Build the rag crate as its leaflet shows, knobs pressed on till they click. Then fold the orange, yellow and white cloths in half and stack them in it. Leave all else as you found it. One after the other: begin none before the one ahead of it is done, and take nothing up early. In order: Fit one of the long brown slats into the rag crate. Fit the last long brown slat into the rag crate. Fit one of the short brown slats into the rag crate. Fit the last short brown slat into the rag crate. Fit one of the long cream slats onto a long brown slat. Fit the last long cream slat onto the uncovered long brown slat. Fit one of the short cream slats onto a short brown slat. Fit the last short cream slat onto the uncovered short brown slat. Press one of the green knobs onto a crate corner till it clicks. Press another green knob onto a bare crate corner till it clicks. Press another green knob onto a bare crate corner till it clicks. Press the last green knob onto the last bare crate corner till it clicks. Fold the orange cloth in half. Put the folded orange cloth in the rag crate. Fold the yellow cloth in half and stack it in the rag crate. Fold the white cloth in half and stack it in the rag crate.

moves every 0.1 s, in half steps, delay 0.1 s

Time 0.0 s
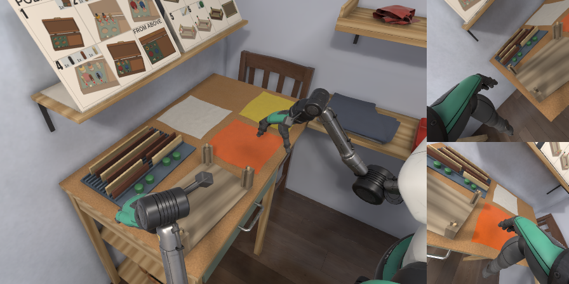C540 R548656436500600500431499572096t515488623i521606624m504606625r487607622l472604602e620670400 L466642341500600499569499428096t515512623i521394624m504394625r487393622l472396602e500658274

hold
R500492500 L500492500
R502476498e501478496 L502476498e501476492
R502458498502500502500e506458491 L502458498e504454485
R502442498e506442489 L503442496502500502500e507438483
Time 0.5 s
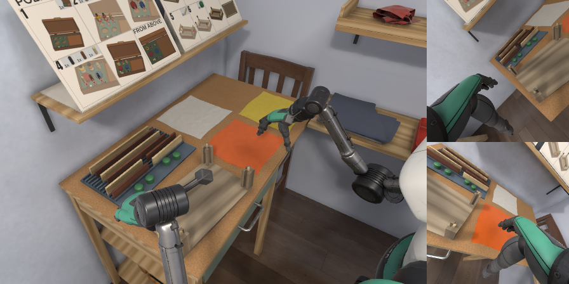C540 R548652436499600501431499572096t515488623i521606624m504606625r487607622l472604602e620665400 L465637341500600500569500428096t515512623i521394624m504394625r487393622l472396602e500653273

R503440496e501440492 L503442496e506438489
R500450498e503444492 L502450498e508444491
R498456502e505446493 L500454502e507446493
R500462502e506450491 L498460502e508450491
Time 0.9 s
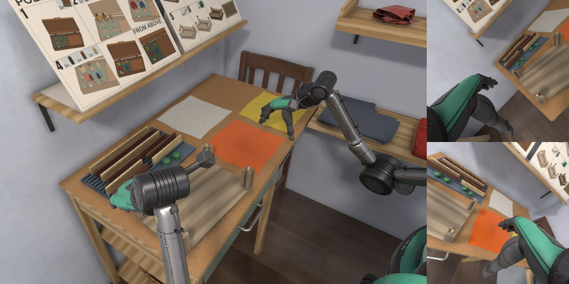C540 R548641436499600501431498572096t515488623i521606624m504606625r487607622l472604602e621653398 L466626340500600500569500428096t515512623i521394624m504394625r487393622l472396602e502641271

R500460500e504452490 L498460502e508450491
R500466500e506454489 L500466500e508452489
R500476500498500498500e508458487 L500476500500500500500e510458487
R500492500 Le508476489
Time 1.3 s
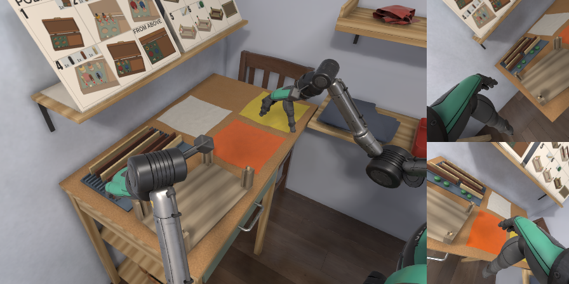C540 R548633436499600501431499572096t515488623i521606624m504606625r487607622l472604602e622644396 L466619341500600500569500428096t515512623i521394624m504394625r487393622l472396602e503631269

hold
L500504502
hold
hold
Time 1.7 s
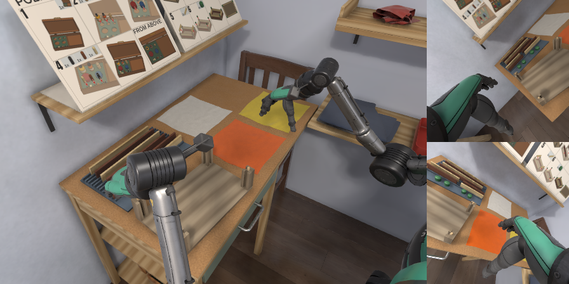C540 R548634436500600500431500572096t515488623i521606624m504606625r487607622l472604602e623643396 L465619341500600500569500428096t515512623i521394624m504394625r487393622l472396602e504631268

hold
B503498503
B508496509
B514493515
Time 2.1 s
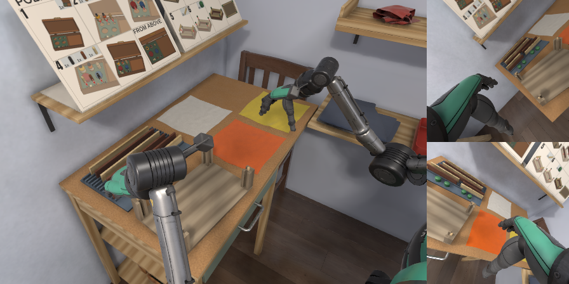C540 R546633436500600501430499572096t515488623i521606624m504606625r487607622l472604602e621643397 L465619340500600500570500428096t515512623i521394624m504394625r487393622l472396602e504631269

B519491520
B524489525
B529487531
B533485536
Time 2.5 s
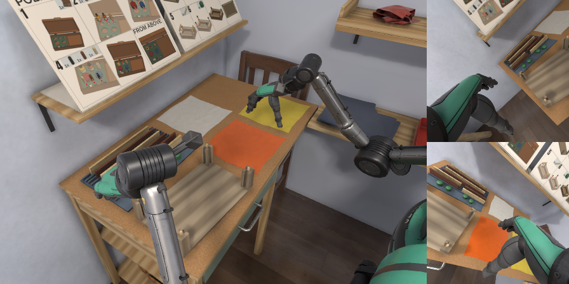C540 R534634442500600500425500567096t515488623i521606624m504606625r487607622l472604602e611643407 L459619340500600500574500433096t515512623i521394624m504394625r487393622l472396602e503631271

B536483539
B539482542
B542481544
B543480546
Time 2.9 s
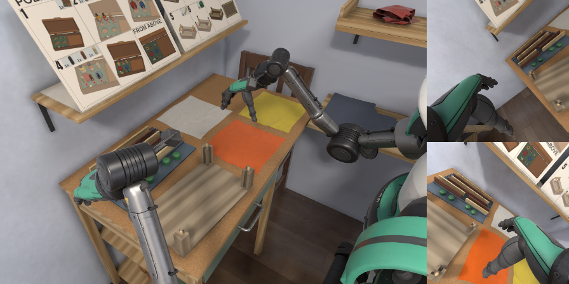C540 R512634448500600500418500557096t515488623i521606624m504606625r487607622l472604602e593643422 L450619338500600500582500442096t515512623i521394624m504394625r487393622l472396602e501631274

B543480546
B543480546
L500498498 B543481544
B541482543
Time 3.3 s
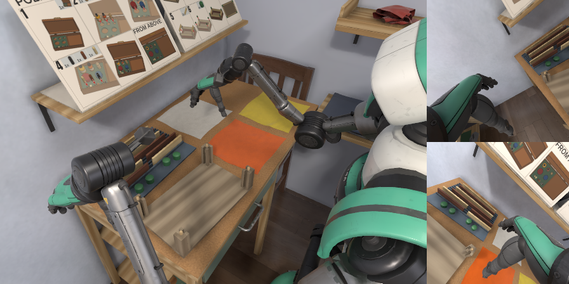C540 R487634451500600500411500546096t515488623i521606624m504606625r487607622l472604602e571643437 L440619335500600500588500453096t515512623i521394624m504394625r487393622l472396602e499631278

B538483540
B534484537
B530486532
B525488527
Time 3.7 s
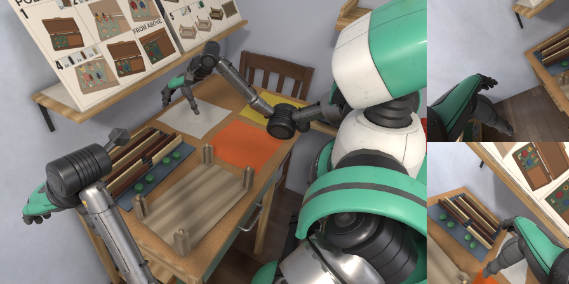C540 R466634452500600500407500537096t515488623i521606624m504606625r487607622l472604602e551643446 L431619331500600500593500463096t515512623i521394624m504394625r487393622l472396602e496631281

B521490522
B515492517
B510495511
hold
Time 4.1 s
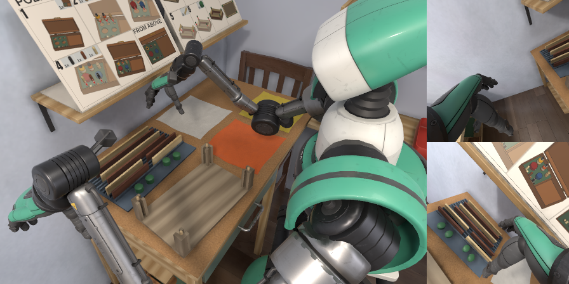C540 R456634452500600500405500532096t515488623i521606624m504606625r487607622l472604602e542643450 L428619329500600500595500468096t515512623i521394624m504394625r487393622l472396602e495631282

L505496497500500500500
hold
hold
hold
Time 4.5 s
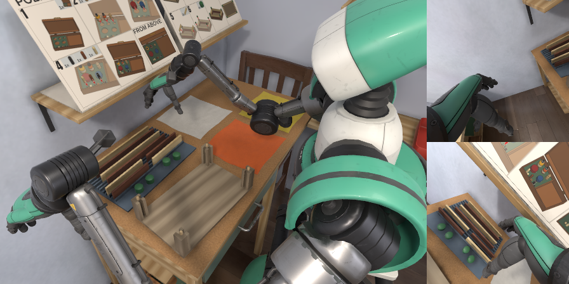C540 R457634451500600500405500532096t515488623i521606624m504606625r487607622l472604602e541643450 L428619328500600500595500468096t515512623i521394624m504394625r487393622l472396602e495631282

hold
hold
hold
R500504498t500502501i500498501m500497500r500497500l500498501
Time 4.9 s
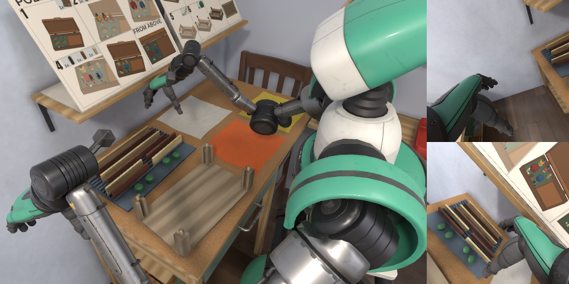C540 R456634451500600500405500532096t515488623i521606624m504606625r487607622l472604602e541643450 L428619328500600500595500468096t515512623i521394624m504394625r487393622l472396602e495631282

R498510498500502500500t500508501i500492501m500492500r500492500l500494503
R496516497500504500500t500511501i500489501m500488500r500488500l500492504
R497520495500504500500t500512500i500487500m500488500r500488500
R495526493500504500500t500512500i500489500m500488500r500488500l501495502
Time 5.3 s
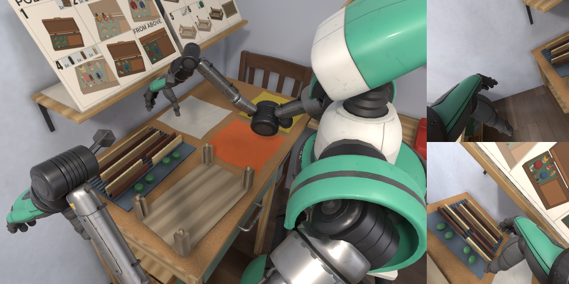C540 R456637451500600500406500534080t515499624i521594625m504595625r488595622l472597606e542644449 L428619328500600500595500468096t515512623i521394624m504394625r487393622l472396602e495631282

R493532491500506500500t500512500i500488500m500488500r500488500l501493503
R491538491500508502500t500514500i500488500m500488500r500488500l500488503
R491542491500508502500t500513500i500489500m500488500r500488500l500485502
R489544492500508500500t500511500i500488500m500488500r500488500l500487500
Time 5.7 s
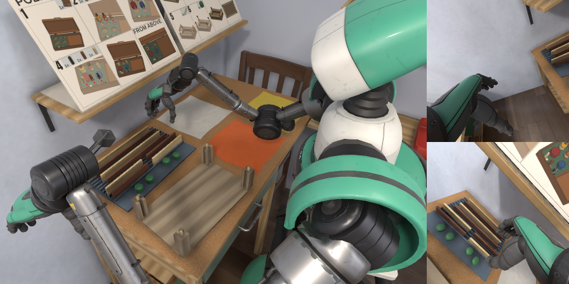C540 R454644449499600500408499538050t515515624i521579625m504580625r488580622l472584610e544648447 L428619328500600500595500468096t515512623i521394624m504394625r487393622l472396602e495631282

R485542494500508500500t500509500i500488500m500488500r500488500l500490499
R481542495500506500500t500509500i500488500m500488500r500488500l500489500
R476540496502506500500t500509500i500494500m500495500r500495500l500488500e502500502
R474538498502506500500t500508500i500495500m500495500r500495500l500495500e500494512
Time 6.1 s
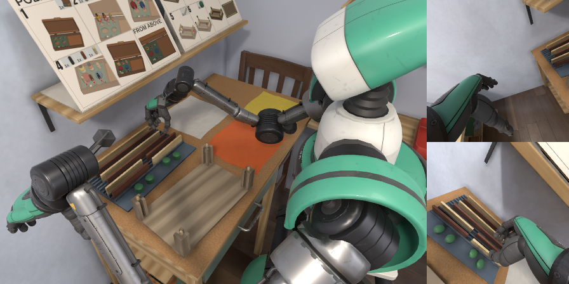C540 R450653448500600500410500543025t515526624i521565626m504566625r488566622l472569609e545649446 L428619328500600500595500468096t515512623i521394624m504394625r487393622l472396602e495631282

R472536500500506502500t500503500i500497500m500496500r500497500l500496500e496492510
R469534501500506502500t500499500i500499500m500499500
R467534501500506500500t501508498i500494499m500497499
R468534499500506500500t500502500i500499500m500499500e486490498
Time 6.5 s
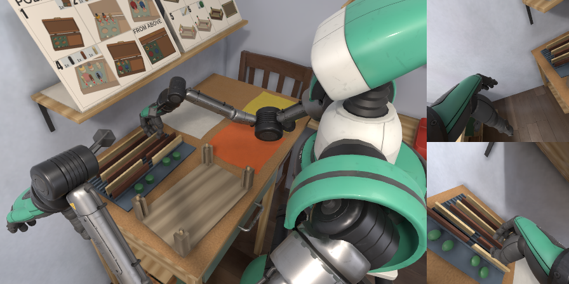C540 R444660448500600500412500547018t515530624i521562625m504563625r488563622l472565609e543647446 L428619328500600500595500468096t515512623i521394624m504394625r487393622l472396602e495630282

R468534499500506502500t500505499i500497499m500498499e487486506
R469534503500506502500t499498501i500502500m500500501e487486504
R469534501500506502500e484484501
R470534499500506500500e481482503
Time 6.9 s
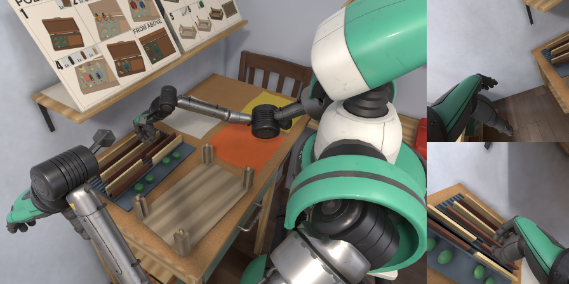C540 R437667448499600500413499550015t515532624i521561625m504562626r488563622l472565609e540644446 L428619328500600500595500468096t515512623i521394624m504394625r487393622l472396602e495630282

R469534501500506500500m500500499e480484499
R471532502m500500499e482484499
R474526500500504502500e484482501
R479520503502504502500e486484500
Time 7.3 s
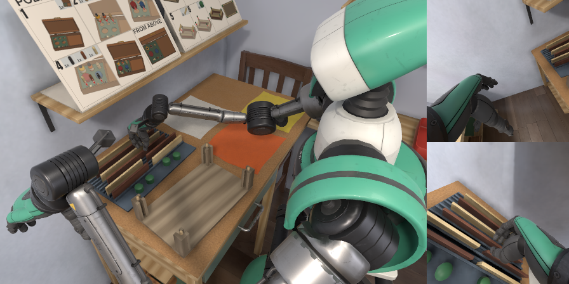C540 R431674448500600500415500553016t515531625i521562625m504562625r488563622l472565609e536640447 L428619328500600500595500468096t515512623i521394624m504394625r487393622l472396602e495631282

R484518501500504502500
R488512500
R490510498500502500500
hold
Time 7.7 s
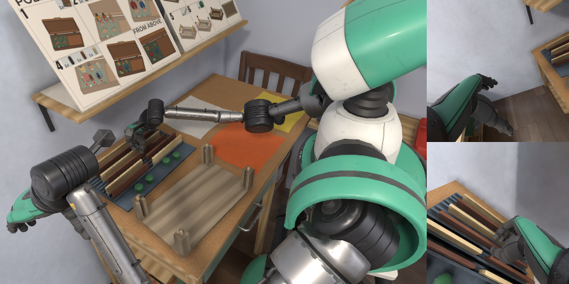C540 R428677448499600500416499555016t515531625i521562625m504562625r488563622l472565609e534639445 L428619328500600500595500468096t515512623i521394624m504394625r487393622l472396602e495631282

hold
hold
hold
R500500500502500502500t500502500i500499500m500498500r500498500l500498500
R500502500503500507500t501506499i500498500m500499500
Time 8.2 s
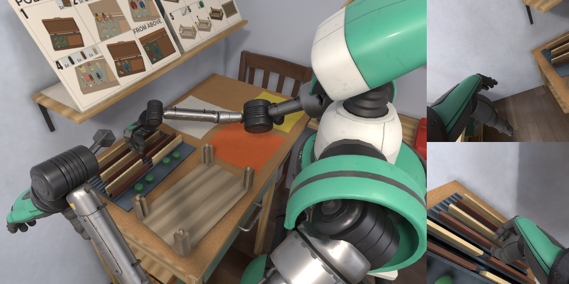C540 R428677448499600500416499555015t515532625i521562625m504562625r488563622l472565609e534639445 L428619328500600500595500468096t515512623i521394624m504394625r487393622l472396602e495631282

R500504500505500509500t500501500i500499500m500499500
R502506500507500509500
R500506498509500509500
R500506498508500511500t500499500
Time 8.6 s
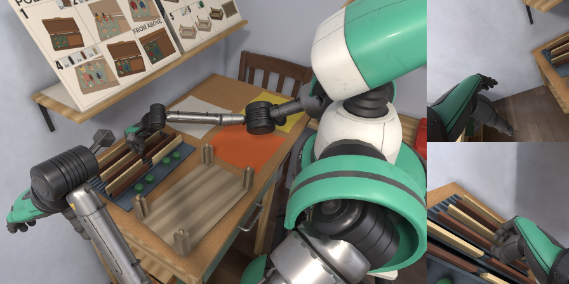C540 R428678448492600505417491555013t515533624i521560625m504561625r488561622l472563609e536641445 L428619328500600500595500468096t515512623i521394624m504394625r487393622l472396602e495631282

R500506498508500511500
R500508500506500511500
R500510500505500507500
R500514500503500505500
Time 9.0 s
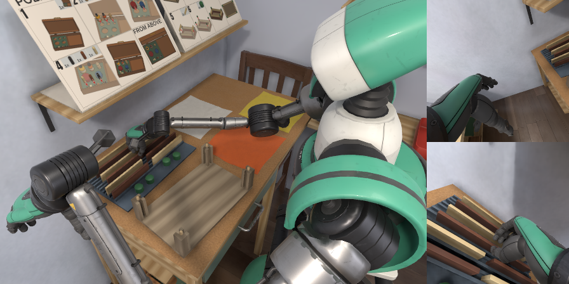C540 R427680448485598510418482554013t515533624i521560625m504561625r488561622l472563609e539644446 L428619328500600500595500468096t515512623i521394624m504394625r487393622l472396602e495631282

R500514498
R502516498
R500512500
R500508500
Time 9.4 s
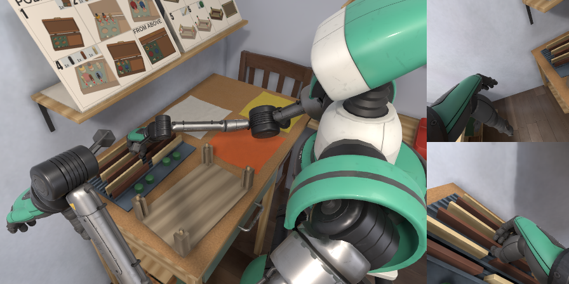C540 R427683448484598510418481554013t515533624i521560625m504561625r488561622l472563609e540645445 L428619328500600500595500468096t515512623i521394624m504394625r487393622l472396602e495631282

R500504500
hold
hold
hold
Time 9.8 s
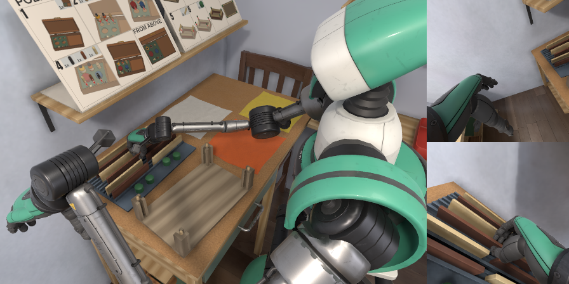C540 R427684448484598510418481554013t515533624i521560625m504561625r488561622l472563609e540645445 L428619328500600500595500468096t515512623i521394624m504394625r487393622l472396602e495631282

Rt500505500i500496500m500496500r500495500l500495500
hold
Rt500505500i500495500m500495500r500494500l500495500
Rt500499500i500495500m500495500r500499500l501494500
Ri500495500m500495500
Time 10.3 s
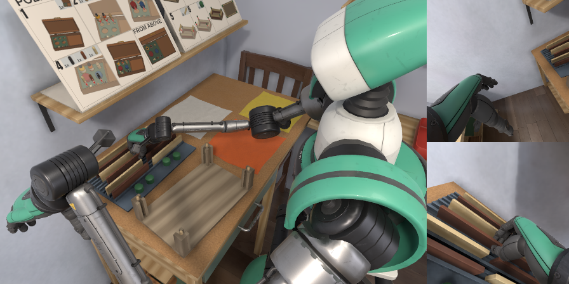C540 R427684448484598510418481554006t515535625i521556625m504557625r487557622l472558609e540645445 L428619328500600500595500468096t515512623i521394624m504394625r487393622l472396602e495631282

Rt500507498i500498499m500499499r500498499l500496500
Rt502521493i499494497m500498498r500497499l500498500
Rt503532487i499489494m500496497r500496498
Rt504532485i499485493m501493496r501495498
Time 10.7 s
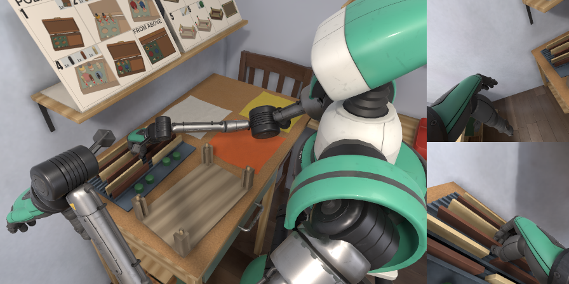C540 R427684448485598510418481554004t515537624i521555625m504556625r487556622l472553609e540645445 L428619328500600500595500468096t515512623i521394624m504394625r487393622l472396602e495631282

Ri499484493m501492496
Rt504530486
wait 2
R500494500
R500490500
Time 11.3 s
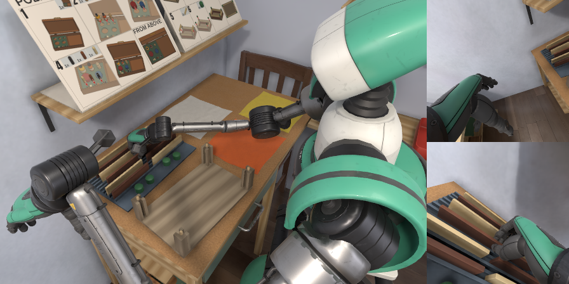C540 R427684448485598510418482554003t515538624i520555625m505556625r488556622l472553609e540645445 L428619328500600500595500468096t515512623i521394624m504394625r487393622l472396602e495631282

R500484500
R500478500
R500472500
R500470502
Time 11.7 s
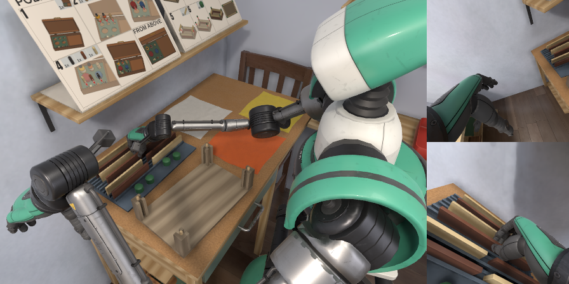C540 R427680448484598510418481554002t515538624i520555625m505556625r488555622l472553609e539644446 L428619328500600500595500468096t515512623i521394624m504394625r487393622l472396602e495630282

R500468500
R500464500
R500468500t503528487i499482492m500491496r499500500
R500472500r500499500
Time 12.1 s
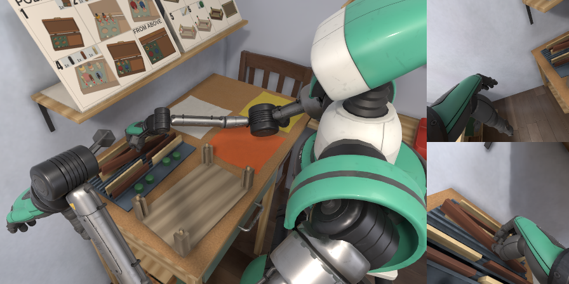C540 R427674448484598510418481554002t515539624i520556626m505556625r488551620l472553609e539643447 L428619328500600500595500468096t515512623i521394624m504394625r487393622l472396602e495631282

R500480500
R500486500i503481492m500493497
R500492500
hold
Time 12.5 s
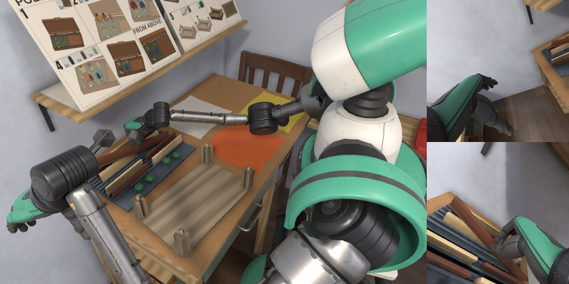C540 R427670448485598510418481554002t515539624i516557625m504554625r488551620l472553609e538642447 L428619328500600500595500468096t515512623i521394624m504394625r487393622l472396602e495631282

Rt502527487i504480491
hold
Rr500507501l500505500
Ri504484494r500506500
